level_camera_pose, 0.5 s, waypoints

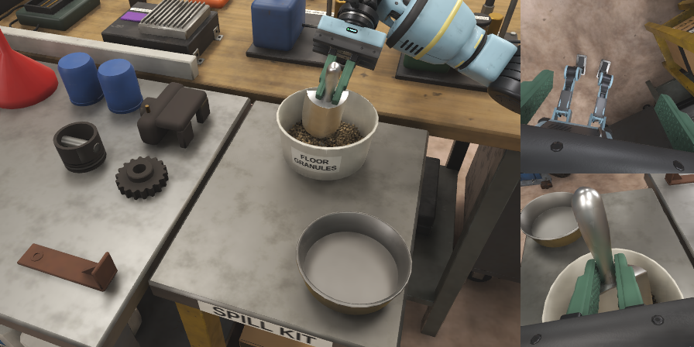R 94 438 612, -39 52 -76, -92 -17 36, 17. L 316 243 -4, 0 100 0, -43 0 90, 110. Camera 583, -3 71 70, 100 4 0
R524609403461552424408483536017 L579561249500600500457500590110

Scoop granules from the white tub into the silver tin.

R523613394459575448409472532000
